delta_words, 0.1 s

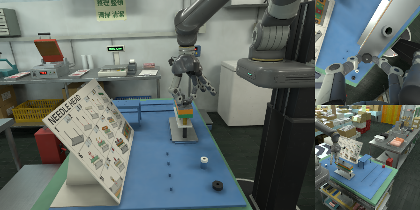R 103 264 756, 0 100 0, 86 1 52, 26, tips 0 -28 176, 30 124 157, 0 22 178, -30 124 158. Base. Camera 458, -1 35 94, 100 3 0

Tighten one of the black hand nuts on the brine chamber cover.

R left 1 near 1 cw 24 close 16t500510497i500492506m500486495r500493506 B500500500
